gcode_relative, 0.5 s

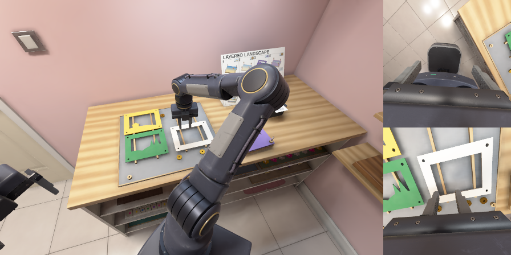R 264 -544 114, 0 0 -100, -83 -55 0, 34. L 377 -12 291, 0 0 -100, 0 -100 0, 110. Base. Head -64 48. Camera 5 -73 692, 29 -61 -74, -90 -43 0

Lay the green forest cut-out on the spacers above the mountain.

T1 G91 G1 X94.9 Y37.1 Z-20.0 A0.4 B0.0 C6.8 S34.3
T2 G91 G1 X0.3 Y0.1 Z-0.1
